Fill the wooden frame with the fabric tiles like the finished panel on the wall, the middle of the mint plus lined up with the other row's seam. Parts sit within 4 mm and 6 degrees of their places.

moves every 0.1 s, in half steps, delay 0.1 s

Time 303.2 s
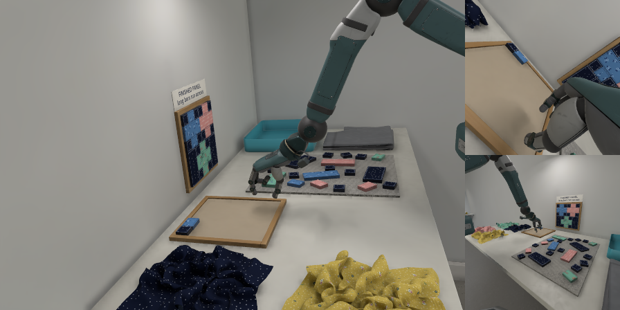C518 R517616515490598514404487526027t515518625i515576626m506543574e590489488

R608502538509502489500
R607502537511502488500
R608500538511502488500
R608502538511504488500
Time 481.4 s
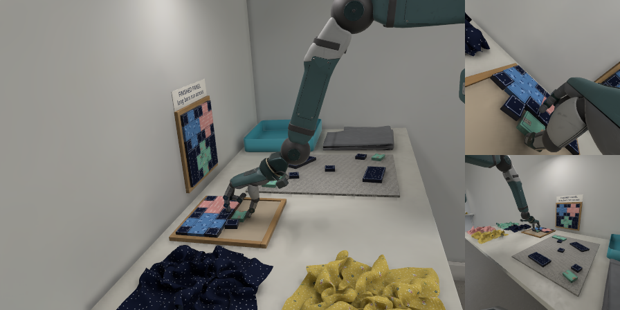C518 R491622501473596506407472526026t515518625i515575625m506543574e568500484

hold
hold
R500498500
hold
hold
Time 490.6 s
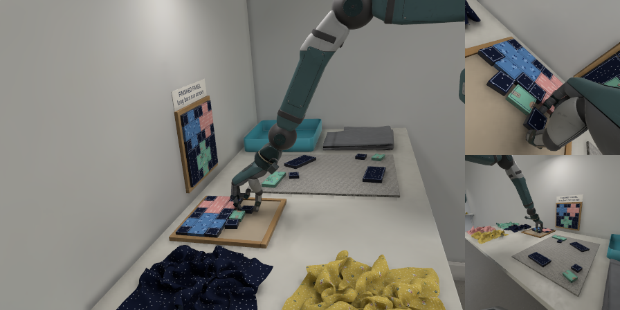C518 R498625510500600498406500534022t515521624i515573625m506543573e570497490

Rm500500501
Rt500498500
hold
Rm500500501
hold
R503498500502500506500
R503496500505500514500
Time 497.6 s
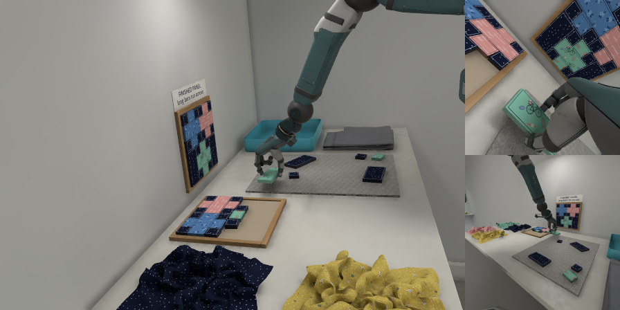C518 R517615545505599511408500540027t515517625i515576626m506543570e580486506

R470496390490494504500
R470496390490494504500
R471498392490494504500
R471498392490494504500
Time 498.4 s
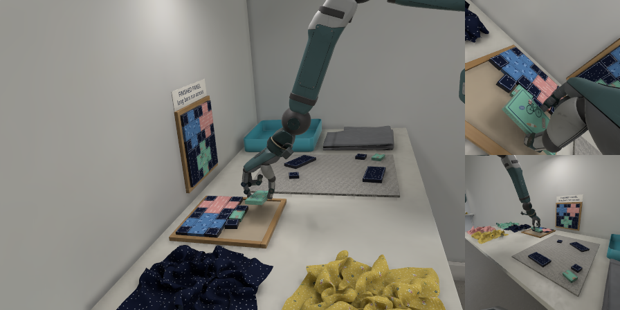C518 R506615502499600497405500532027t515517625i515576626m506543570e572485486

R494538476498498501500
R496536490
R498530491498500501500
R499520493
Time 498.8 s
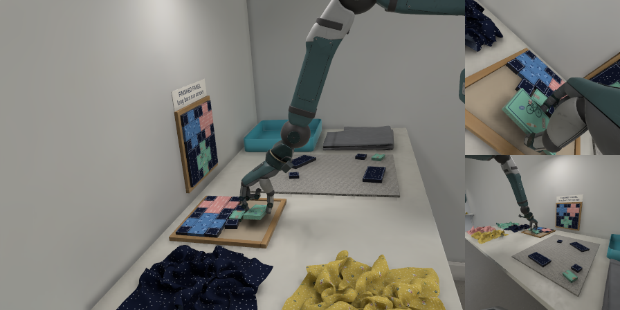C518 R504623497499600496405500531027t515517625i515576626m506543570e570491484

R499512496
hold
hold
hold
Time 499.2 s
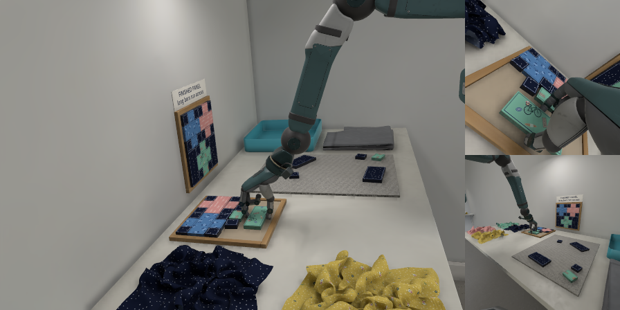C518 R504625496498600495405500532027t515517625i515576626m506543570e569492484

hold
R500498500
hold
R500500500t500503499i501497499
Rt500501500i500499500
Rt500499500i500501500
Rt500497500i500503500
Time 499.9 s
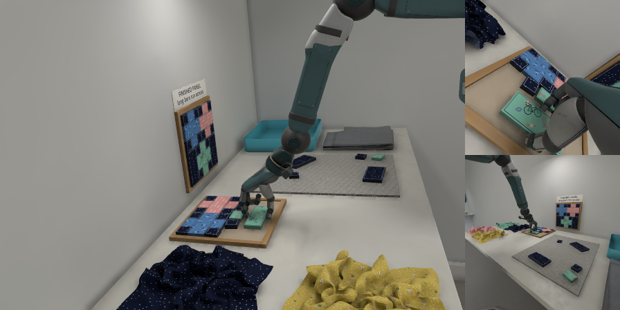C518 R504625496498600495405500532028t515516625i515577626m506543570e569492484

Rt500495500i500505500
Rt500495500i500505500m500500502
Rt500498500i500503500m500500503
Rm500500504
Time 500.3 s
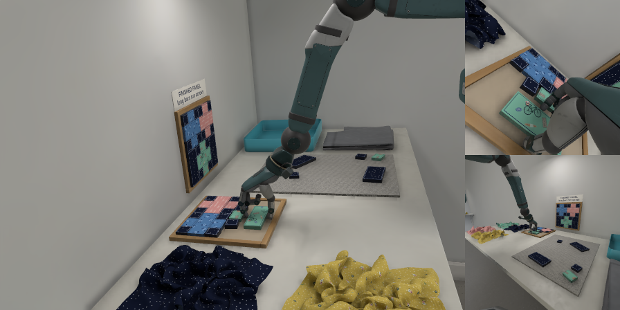C518 R504625496498600495405500532035t514512625i515582626m506543571e569492484

hold
R500498500i500499500
R500496500501500502500
R503494500504500510500
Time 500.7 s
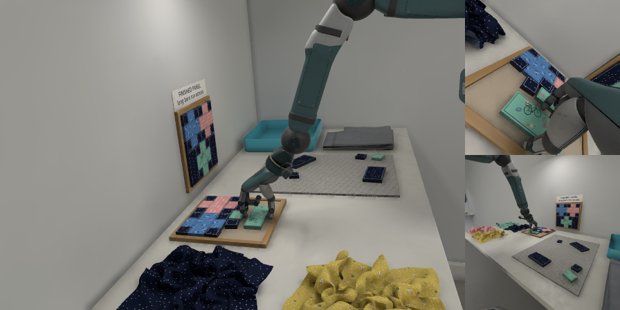C518 R504624496498600495405500532035t514512625i515582626m506543574e569492484

R504492499506500522500
R504490499508500530500
R504490499508500530500
R498494501504500520500
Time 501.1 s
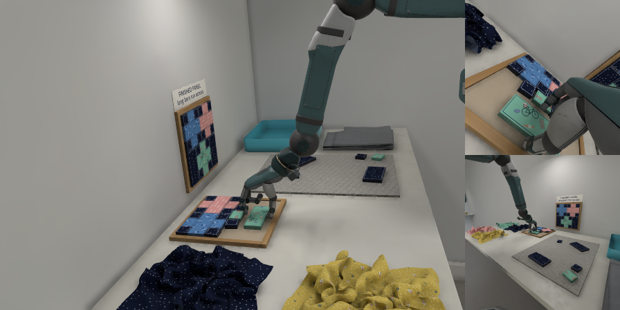C518 R504623496482598500406483531035t515512625i515581626m506543574e569493484

R490498504
R486500505501500502500
R487500503
R488500505
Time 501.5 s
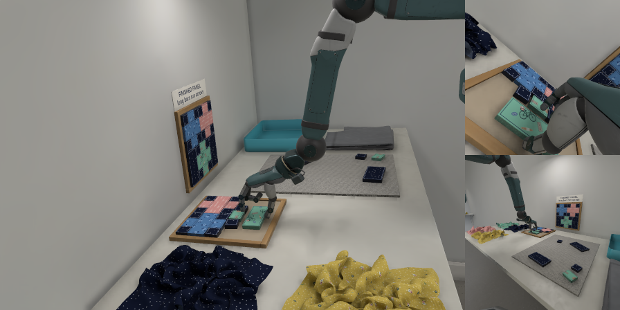C518 R502622497477597501408477531035t515512625i515581626m506543574e569494484

R488500505
R488500505
R491502502
hold
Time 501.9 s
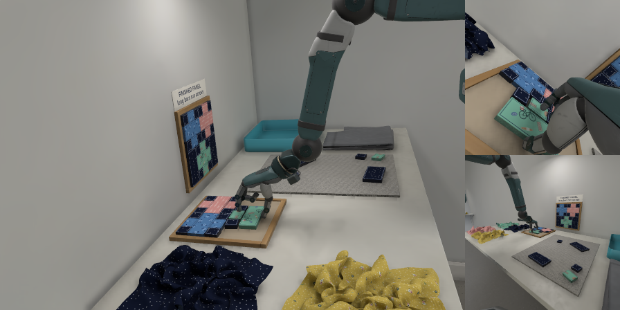C518 R500622498477597501408477531035t515512625i515581626m506543574e569495484

R498500501
hold
hold
hold
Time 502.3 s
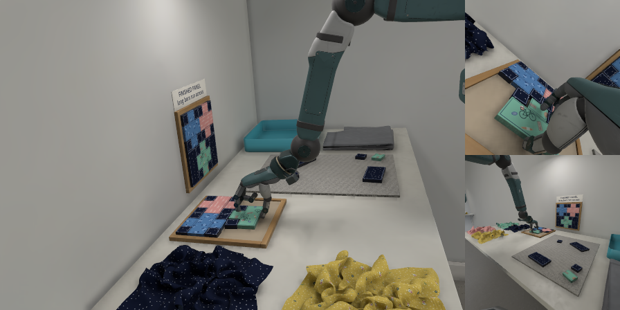C518 R499622498477597501408477531035t515512625i515581626m506543574e569495484

R503490497
R507482496t500505500i500495500
R502474493499500496500
R494472490496498490500
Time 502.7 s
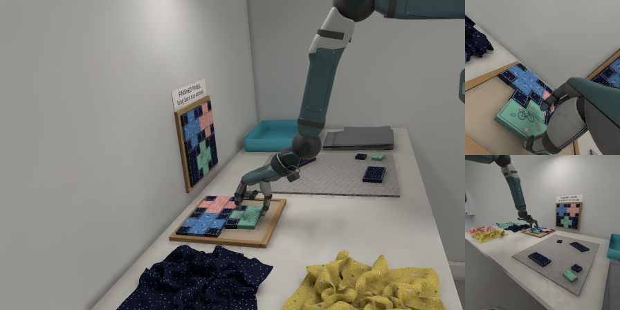C518 R500619497478597501407478531030t515515625i515578626m506543574e569492484

R484478482494498481500t501504499i501495499
R478486474492496475500t500501500i500499500
R474492470491496471500
R471492467489498467500t500499500
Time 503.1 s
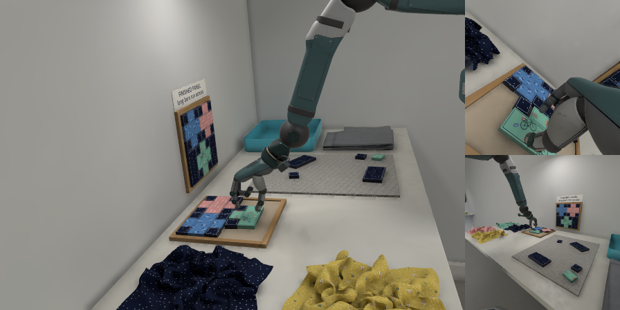C518 R497616493493600496405495529027t515517624i515576626m506543574e570488481

R470494465489498467500
R471494467489498467500
R474496467491500468500
R476498470491502471500
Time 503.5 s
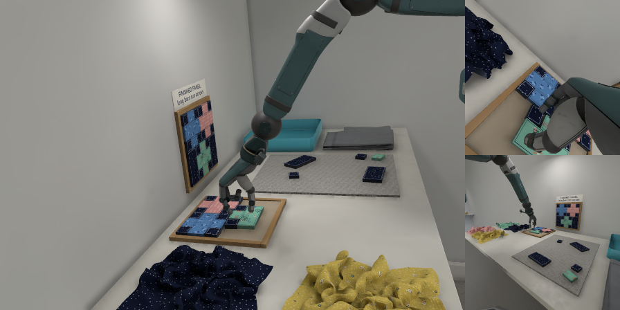C518 R492615485517598488406520528027t515517624i515576626m506543574e568492477

R480504475492504475500
R486514481493506480500
R492526488
R496532495
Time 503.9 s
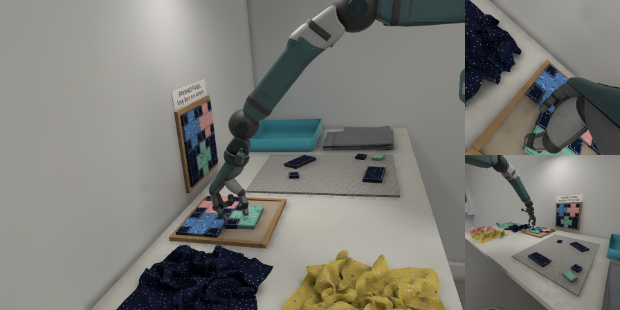C518 R489617481530594483411534530027t515517624i515576626m506543574e566500475

R500528500500500500500
R501518502
R504510507
R505504514
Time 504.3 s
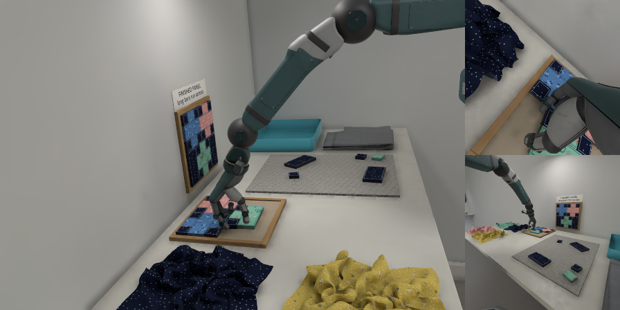C518 R489622482530594483411534530027t515517624i515576626m506543574e566504476

R503500516
R502498511
R502498506500498500500
hold
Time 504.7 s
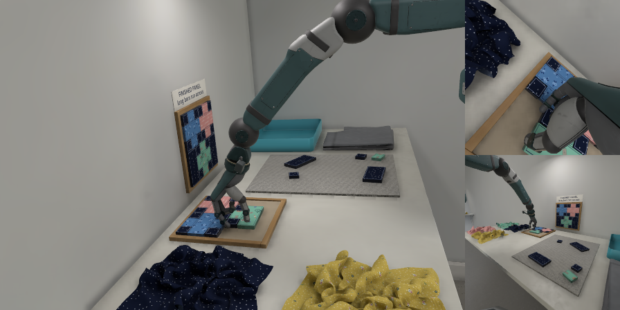C518 R490622484530594484411534530027t515517624i515576626m506543574e566504477

R500494500
R499486498
R500478497
R500472497
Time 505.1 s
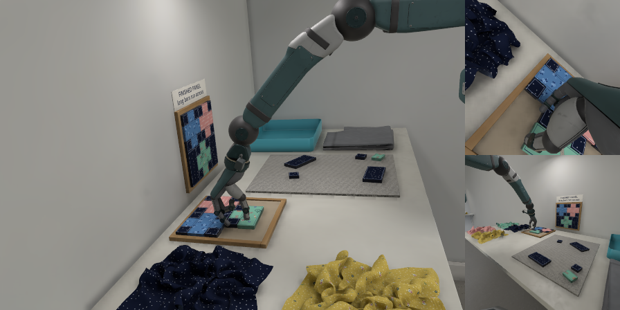C518 R490619484531594484411534529027t515517624i515576626m506543574e566502477

R497474497
R500482497
hold
hold
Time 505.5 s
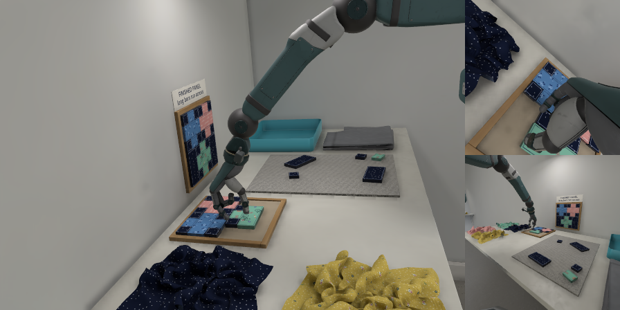C518 R490615483530594484411534529027t515517624i515576626m506543574e567498476

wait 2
R504500507503496500500
R510500518504492502500
R519500534507486502500
R530500549510480502500
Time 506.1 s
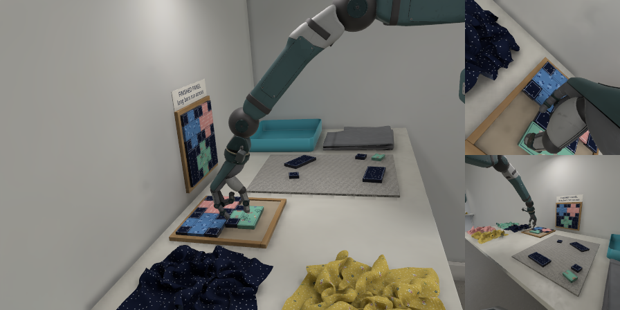C518 R491615486530594487409533526027t515517624i515576626m506543574e567497478

R541500568515474505500
R551500583518472508500
R559502592518474508500
R562502595521478508500
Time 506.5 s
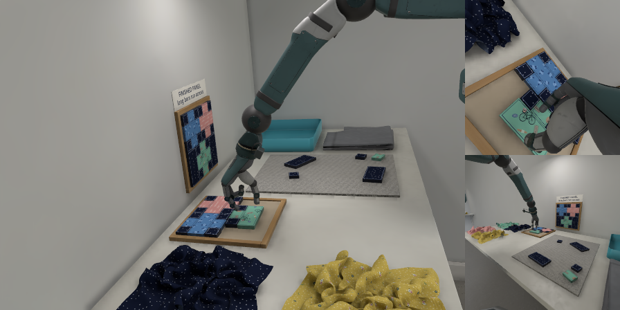C518 R500616501527596502405527513027t515517624i515576626m506543574e570490486

R561502596519484510500
R561502596519488510500
R561502596519492510500
R559502597519496510500
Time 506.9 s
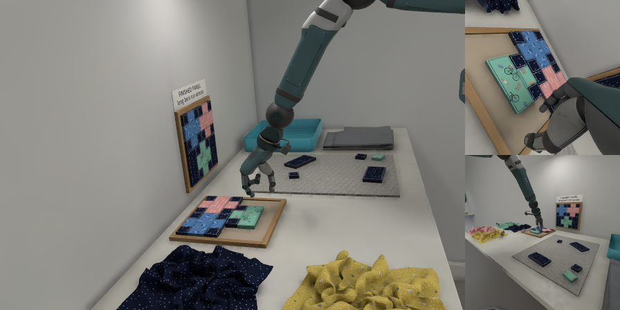C518 R512616521520596519402519505027t515517624i515576626m506543574e575485496

R560502599519500510500
R562504597519502510500
R562504597519504510500
R561506596519504510500
